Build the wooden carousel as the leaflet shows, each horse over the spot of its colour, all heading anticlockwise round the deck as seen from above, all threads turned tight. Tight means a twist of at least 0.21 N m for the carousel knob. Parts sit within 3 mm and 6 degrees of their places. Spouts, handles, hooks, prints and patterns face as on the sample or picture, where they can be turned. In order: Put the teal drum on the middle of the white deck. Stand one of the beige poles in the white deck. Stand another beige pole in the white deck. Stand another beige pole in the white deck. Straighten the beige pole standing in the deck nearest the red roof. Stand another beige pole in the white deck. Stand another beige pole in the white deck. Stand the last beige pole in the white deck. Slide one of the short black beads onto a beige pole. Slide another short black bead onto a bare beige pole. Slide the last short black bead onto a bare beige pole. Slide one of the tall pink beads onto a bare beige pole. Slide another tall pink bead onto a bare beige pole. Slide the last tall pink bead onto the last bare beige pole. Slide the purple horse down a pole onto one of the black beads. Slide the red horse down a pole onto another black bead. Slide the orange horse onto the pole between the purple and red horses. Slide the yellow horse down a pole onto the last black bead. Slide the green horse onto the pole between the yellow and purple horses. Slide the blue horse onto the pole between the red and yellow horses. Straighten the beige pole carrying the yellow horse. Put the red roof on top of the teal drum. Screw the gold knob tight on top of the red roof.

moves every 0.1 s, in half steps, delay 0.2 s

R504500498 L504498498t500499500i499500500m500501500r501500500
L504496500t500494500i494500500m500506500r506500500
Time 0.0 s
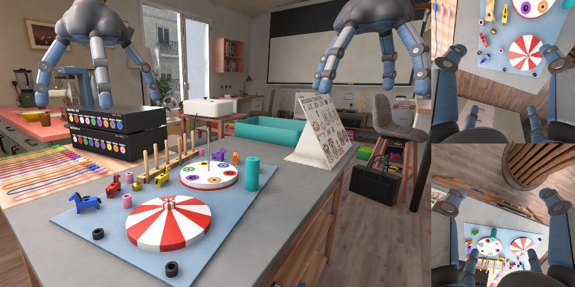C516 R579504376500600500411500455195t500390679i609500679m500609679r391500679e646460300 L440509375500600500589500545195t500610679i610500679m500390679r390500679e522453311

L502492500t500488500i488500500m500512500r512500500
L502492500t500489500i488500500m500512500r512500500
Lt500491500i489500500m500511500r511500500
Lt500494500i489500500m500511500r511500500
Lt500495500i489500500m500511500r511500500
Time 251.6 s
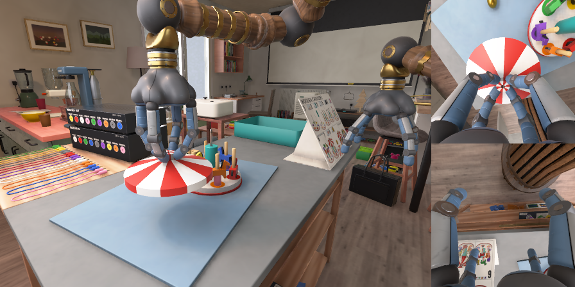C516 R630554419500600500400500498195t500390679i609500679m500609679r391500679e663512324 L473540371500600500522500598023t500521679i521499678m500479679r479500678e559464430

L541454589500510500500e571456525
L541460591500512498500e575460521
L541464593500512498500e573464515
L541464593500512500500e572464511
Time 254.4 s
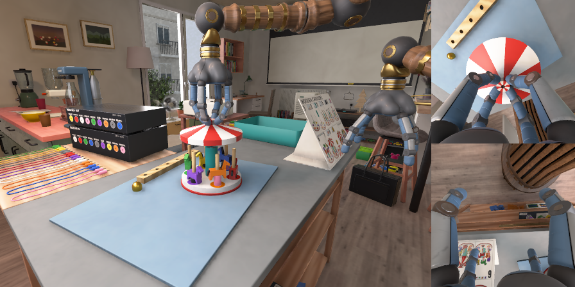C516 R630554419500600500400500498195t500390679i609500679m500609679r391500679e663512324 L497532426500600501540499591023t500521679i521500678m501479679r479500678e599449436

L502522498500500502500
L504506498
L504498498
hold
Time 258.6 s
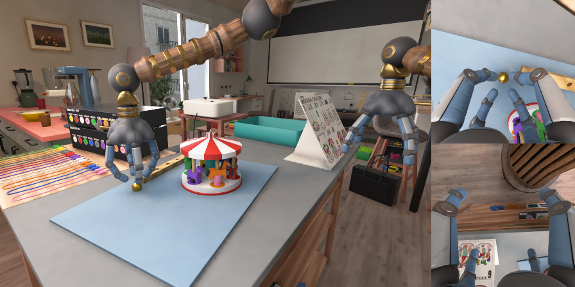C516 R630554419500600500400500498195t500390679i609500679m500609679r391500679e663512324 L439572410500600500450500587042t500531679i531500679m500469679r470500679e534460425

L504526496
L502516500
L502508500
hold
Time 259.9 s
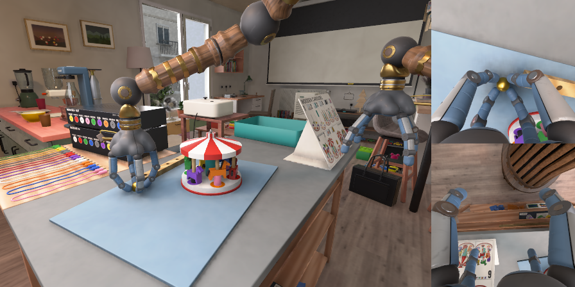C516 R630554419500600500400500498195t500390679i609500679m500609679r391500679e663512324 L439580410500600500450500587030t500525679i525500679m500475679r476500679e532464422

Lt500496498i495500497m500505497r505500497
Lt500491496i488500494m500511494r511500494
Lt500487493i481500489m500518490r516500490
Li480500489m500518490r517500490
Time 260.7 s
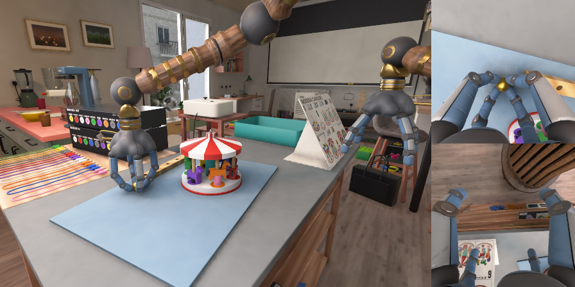C516 R630554419500600500400500498195t500390679i609500679m500609679r391500679e663512324 L439580410500600500450500587024t500522678i522500679m500478678r480500678e532464422

L504456498500498500500
L512432502500494500500
L526416505500490500500e529458537
L548414512500484500500e548452544
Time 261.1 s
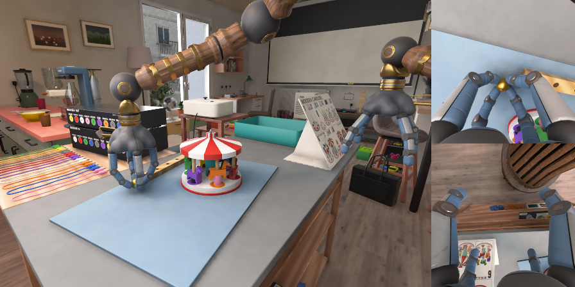C516 R630554419500600500400500498195t500390679i609500679m500609679r391500679e663512324 L439575410500600500450500586024t500522678i522500679m500478678r480500678e533462424

L567422516500476500500e564454546
L577428517498472498500e572454543
L581430519498470498500e572450539
L581430521498470498500e573448535
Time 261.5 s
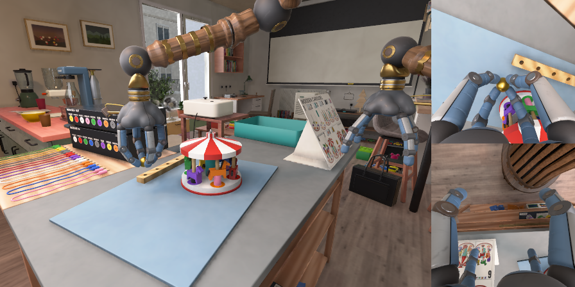C516 R630554419500600500400500498195t500390679i609500679m500609679r391500679e663512324 L448558413499600501439499580024t500522678i522500679m500478678r480500678e545452434

L581430521500470498500t500489494i481502490m501517491r516499491e575446531
L583432519500470498500e575444527
L583432519498470498500e573444521
L581430519498472498500e577442517
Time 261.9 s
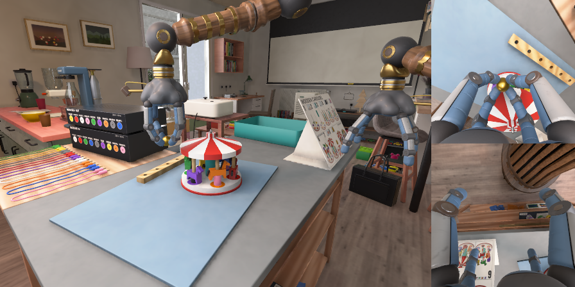C516 R630554419500600500400500498195t500390679i609500679m500609679r391500679e663512324 L465543417499600501423499564024t500522678i522500679m500478678r480500678e562440442

L581430519498472498500e579438513
L583432521500470498500
L581444521500470498500
L563496514498478498500
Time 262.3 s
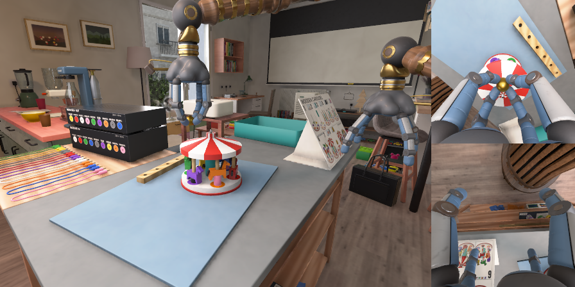C516 R630554419500600500400500498195t500390679i609500679m500609679r391500679e663512324 L483528422499600500411499546024t500522678i522500679m501478678r480500678e580427446

L538548509498486498500
L516562503500492498500
L506548500
L502524498
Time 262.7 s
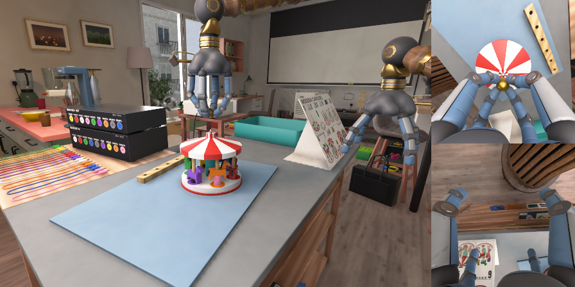C516 R630554419500600500400500498195t500390679i609500679m500609679r391500679e663512324 L496527425499600500404499530024t500522678i522500679m501478678r480500678e593423445

hold
hold
hold
L502500498
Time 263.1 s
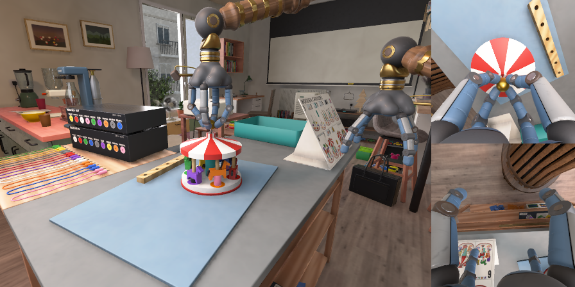C516 R630554419500600500400500498195t500390679i609500679m500609679r391500679e663512324 L497534426500600500404500528024t500522678i522500679m501478678r480500678e593427445

L502506500
L502508500
L502506498
L504506496
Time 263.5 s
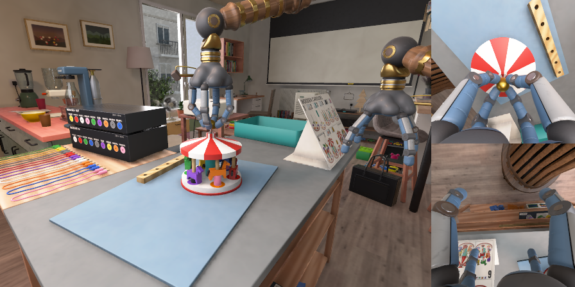C516 R630554419500600500400500498195t500390679i609500679m500609679r391500679e663512324 L497534426500600500404500528024t500522678i522500679m501478678r480500678e593427445

L504506498
hold
L502500498
hold
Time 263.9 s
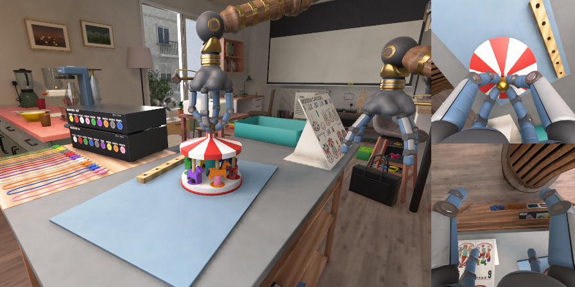C516 R630554419500600500400500498195t500390679i609500679m500609679r391500679e663512324 L497536426500600500404500528024t500522678i522500679m501478678r480500678e592429444

hold
L502498498500524500500e502506498
L502498498500552500500
L502500496500576500500
L502500496502592500500
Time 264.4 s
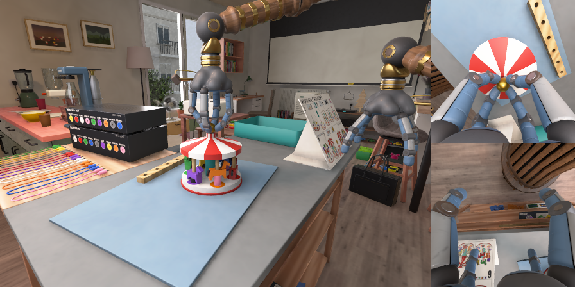C516 R630554419500600500400500498195t500390679i609500679m500609679r391500679e663512324 L497537426500600500406500535024t500522678i522500679m500478678r480500678e593429444

L502500496502598500500
L502500498500598500500e515550481
L502500498500600500500
L502502498502602500500
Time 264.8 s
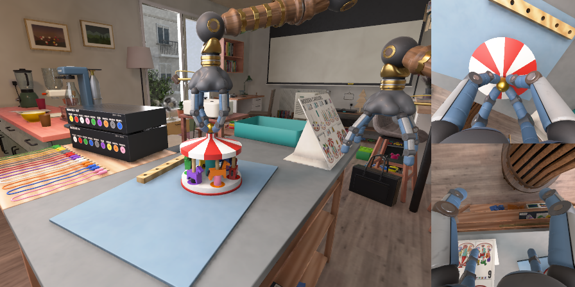C516 R630554419500600500400500498195t500390679i609500679m500609679r391500679e663511324 L497537426500600500447500585024t500522678i522500679m500478678r480500678e596439441

L502502498502602500500
L502502498500604498500
L502502498500604498500e505558468
L502502498502602500500
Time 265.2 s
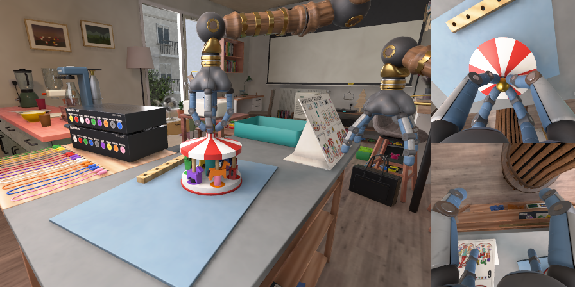C516 R630554419500600500400500498195t500390679i609500679m500609679r391500679e663512324 L497537426499600500521500598024t500522678i522500679m500478678r480500678e600451435

L502502498502604500500
L502502498500604500500
L502502498500604498500e492562458
L502502498500604498500
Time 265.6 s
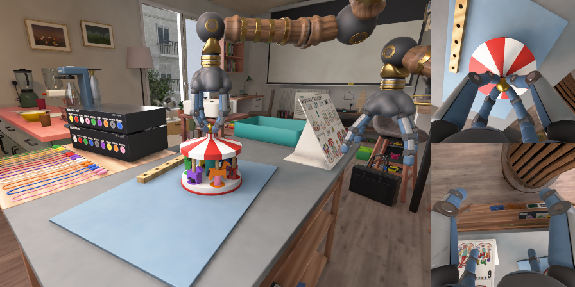C516 R630554419500600500400500498195t500390679i609500679m500609679r391500679e663511324 L497537426500600500585500553024t500522678i522500679m500478678r480500678e601465427

L502502498500602498500i481503489m502517491r516498491
L502502498502602498500
L502502498502604500500e482562445
L502502498500604500500
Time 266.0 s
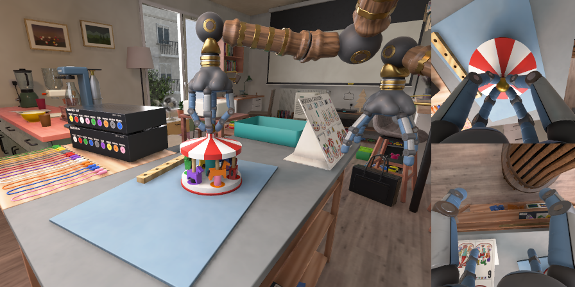C516 R630554419500600500400500498195t500390679i609500679m500609679r391500679e663512324 L497537426500600499597500478024t500522678i522500679m500478678r480500678e600479417

L502502498500604500500
L502502498500604498500e468554437
L502502498500604498500
L502502498502602498500e464548437
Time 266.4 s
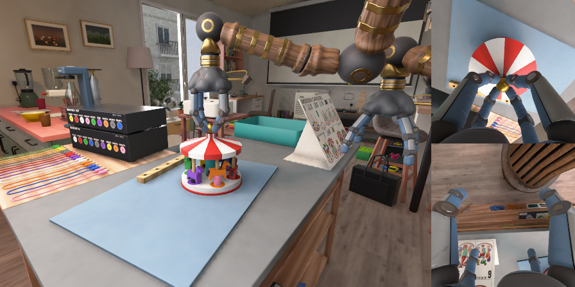C516 R630554419500600500400500498195t500390679i609500679m500609679r391500679e663512324 L497537426499600500552500415024t500522678i522500679m501478678r480500678e595493403

L504502498502600500500e472534453
L504502498500596500500e487516478
L502502498500594500500e494504494
L502502498500594498500e498500498
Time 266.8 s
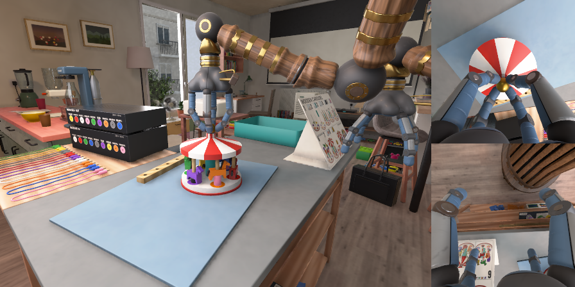C516 R630554419500600500400500498195t500390679i609500679m500609679r391500679e663512324 L497537426500600500477500403024t500522678i522500678m501478678r480500678e588502391

L502502498500588500500e500500500
L502502496500574500500e502500500
L502502496500550500500e500500500
L502502496500522500500
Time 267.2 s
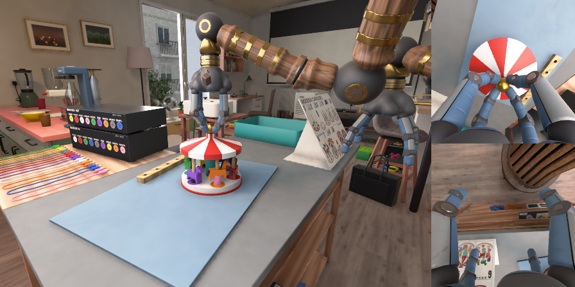C516 R630554419500600500400500498195t500390679i609500679m500609679r391500679e663512324 L497537426500600499420500441024t500522678i522500678m501478678r480500678e587503390

hold
L502502496500500500500
hold
hold
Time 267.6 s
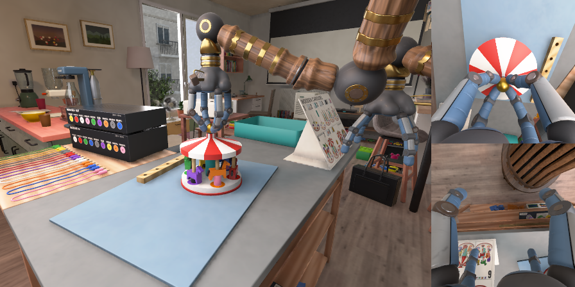C516 R630554419500600500400500498195t500390679i609500679m500609679r391500679e663512324 L497537426500600500408500461024t500522678i522500678m501478678r480500678e587503390

L502500496t501494497i489501495m501509496r509499496
L502498496t500499500i499500500m500501500r501500500e504494508
L502496496t500501500i501500500m500499500r499500500e504494512
L502496496t500501500i502500500m500499500r499500500e504494510
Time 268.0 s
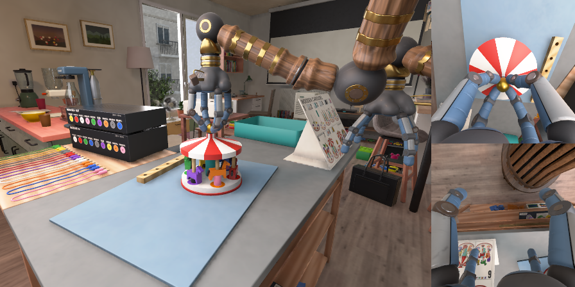C516 R630554419500600500400500498195t500390679i609500679m500609679r391500679e663512324 L497537426500600500408500462024t500522678i522500679m500478678r479500678e587503389

L502496496500494500500t500502499i502500499m500498499r498500499e507490516
L502496496500486500500t500502499i502500499m500498499r498500499e515480529
L502496498500464500500t500504499i504500500m500496499r497500499e526466547
L504496498500444500500t500502500i503500500r497500499
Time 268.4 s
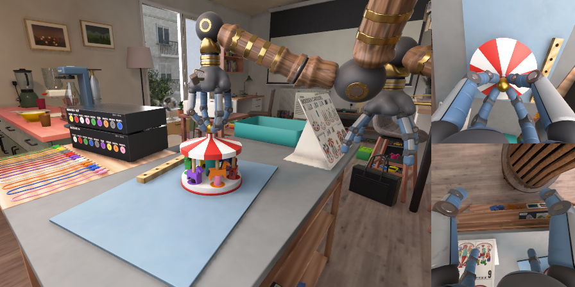C516 R630554419500600500400500498195t500390679i609500679m500609679r391500679e663512324 L497537426500600500408500460029t500524679i524500679m500476679r477500679e589501392

L502498500500430502500r497500500e526460549
L502498498500414502500t500501501r497500501
L504496498498400500500i501500500m500499501e526440565
L502496498498396500500
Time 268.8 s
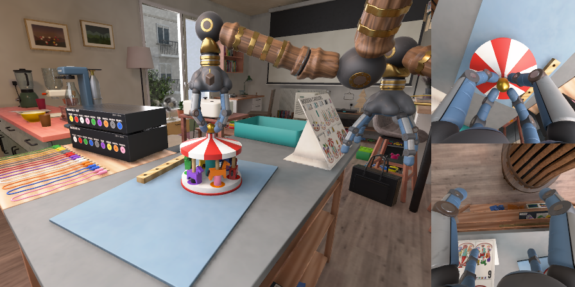C516 R630554419500600500400500498195t500390679i609500679m500609679r391500679e663512324 L497537426500600500430500428035t500527678i528500678m500473678r474500678e594494402

L502498500498396500500e518434561
L502498498500394500500t500501500r499500500
L502496498500394502500e512432554
L502498498498396502500
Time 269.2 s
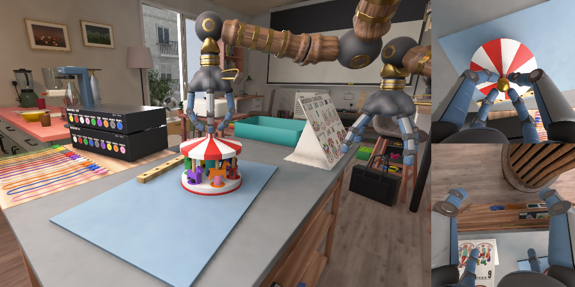C516 R630554419500600500400500498195t500390679i609500679m500609679r391500679e663512324 L497536426501600500511500401037t500528679i528500678m500471679r472500679e599481415

L502498500498396500500
L502496498498394500500e500434546
L502496498500398500500e499448534
L504498498500408502500
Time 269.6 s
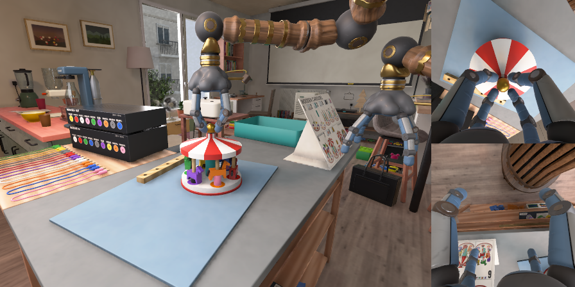C516 R630554419500600500400500498195t500390679i609500679m500609679r391500679e663511324 L497537426501600500579500439038t500529679i528500678m500471679r471500679e600466426

L502498498498414500500
L502496498500410500500
L502496498500404502500
L502498498500400500500
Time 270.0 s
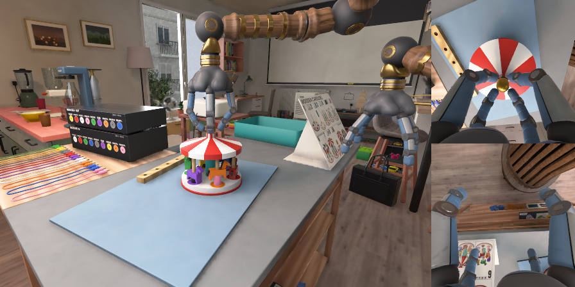C516 R630554419500600500400500498195t500390679i609500679m500609679r391500679e663512324 L497536426501600500600499506038t500529679i528500678m500471679r471500679e600455433

L502498498500400500500e485444527
L502498498498400500500
L504496498498400500500e487444523
L502496500500400502500
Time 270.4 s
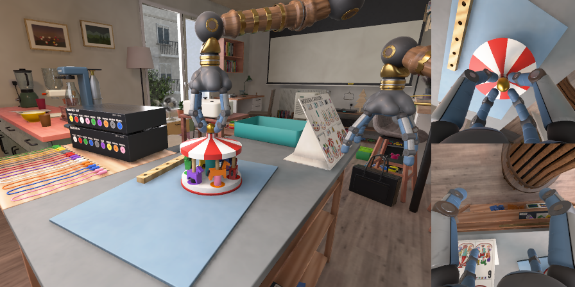C516 R630554419500600500400500498195t500390679i609500679m500609679r391500679e663512324 L497537426501600501568499573038t500529679i528500678m500471679r471500679e597444439

L502498498500400502500
L502498498500400500500e479452515
L502496498500400500500
L502496498498400500500
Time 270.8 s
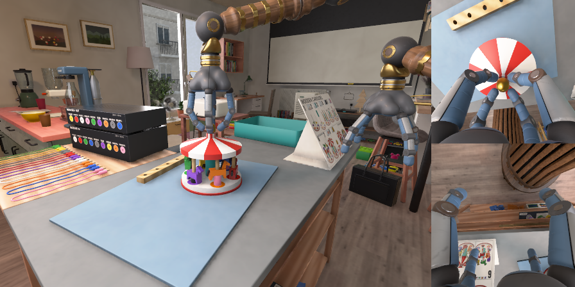C516 R630554419500600500400500498195t500390679i609500679m500609679r391500679e663512324 L497537426500600500498500600038t500529679i528500678m500471679r471500679e594433443

L502498498498400500500e478456511
L504498498500406500500
L504496500500420502500
L502498498498440502500
